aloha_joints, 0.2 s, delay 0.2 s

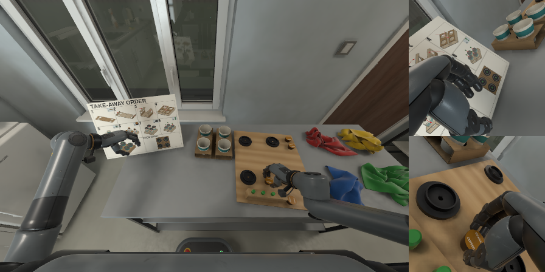R joints -7 93 -47 128 -2 -27 83, 396 -306 36, 0 0 -100, 98 20 0, 31, tips 17 23 124, 26 70 125, 6 70 125, -13 40 67. L joints -5 37 14 114 72 -72 -32, 508 341 134, 13 -21 -97, -77 60 -23, 44, tips 17 -17 124, 26 -77 124, 6 -77 124, -15 -77 121. Torso joints 741. Base. Head 0 49. Camera 128 0 653, 66 0 -75, 0 -100 0
[-0.088, 0.651, 0.240, 1.993, 1.263, -1.257, -0.561, 0.46, 0.017, -0.017, 0.124, 0.026, -0.077, 0.124, 0.006, -0.077, 0.124, -0.015, -0.077, 0.121, -0.129, 1.630, -0.826, 2.239, -0.033, -0.480, 1.451, 0.32, 0.017, 0.023, 0.124, 0.026, 0.070, 0.125, 0.006, 0.070, 0.125, -0.013, 0.040, 0.067, 0.741, 0.000, 0.000, 0.000, 0.001, 0.849]

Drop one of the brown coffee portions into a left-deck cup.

[-0.088, 0.651, 0.240, 1.993, 1.263, -1.257, -0.561, 0.46, 0.017, -0.017, 0.124, 0.027, -0.077, 0.124, 0.006, -0.077, 0.124, -0.015, -0.077, 0.121, -0.131, 1.637, -0.823, 2.243, -0.031, -0.479, 1.454, 0.15, 0.018, 0.036, 0.120, 0.025, 0.063, 0.123, 0.006, 0.063, 0.122, -0.013, 0.040, 0.061, 0.741, 0.000, 0.000, 0.000, -0.001, 0.850]
